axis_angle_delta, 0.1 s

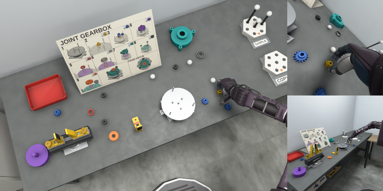R 578 -295 39, 0 0 -100, 100 -8 0, 28, tips 12 19 105, 20 60 105, 5 60 105, -8 34 55, -18 33 50. Base. Camera 281 173 1207, 31 -9 -95, -29 -96 0

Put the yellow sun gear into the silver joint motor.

position: 0.0 0.0 -1.3; rotation: -0.76 -0.63 0.16 0.1; gripper: 1.8; thumb: 0.0 0.6 0.0; index: 0.0 -0.3 0.0; middle: 0.0 -0.4 0.0; ring: 0.0 0.0 0.0; little: 0.0 0.0 0.0
